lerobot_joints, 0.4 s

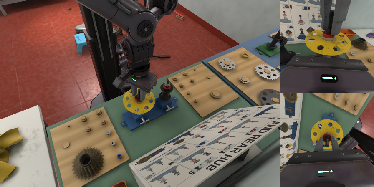R joints 99 9 -131 97 -50 4 -121, 425 -41 164, 0 0 -100, -89 -45 0, 26. L joints 6 14 -83 75 61 -7 29, 423 -38 99, 94 -25 -21, -26 -97 0, 24. Torso joints 897. Base. Camera 746 -216 653, -53 30 -80, 49 87 0
{"right_j1.pos": 98.6, "right_j2.pos": 8.8, "right_j3.pos": -130.6, "right_j4.pos": 96.5, "right_j5.pos": -50.2, "right_j6.pos": 4.4, "right_j7.pos": -120.6, "right_grip.pos": 24, "left_j1.pos": 5.9, "left_j2.pos": 13.5, "left_j3.pos": -82.9, "left_j4.pos": 74.7, "left_j5.pos": 61.4, "left_j6.pos": -6.6, "left_j7.pos": 28.9, "left_grip.pos": 21, "t1.pos": 896.6, "forward.pos": 0.0, "left.pos": 0.0, "turn_left.pos": 0.0}

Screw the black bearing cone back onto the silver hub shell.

{"right_j1.pos": 101.2, "right_j2.pos": 6.6, "right_j3.pos": -133.9, "right_j4.pos": 97.1, "right_j5.pos": -46.7, "right_j6.pos": 6.2, "right_j7.pos": -139.0, "right_grip.pos": 24, "left_j1.pos": 5.9, "left_j2.pos": 13.6, "left_j3.pos": -82.9, "left_j4.pos": 74.8, "left_j5.pos": 61.6, "left_j6.pos": -6.5, "left_j7.pos": 28.9, "left_grip.pos": 0, "t1.pos": 896.6, "forward.pos": -0.2, "left.pos": 0.2, "turn_left.pos": 0.0}
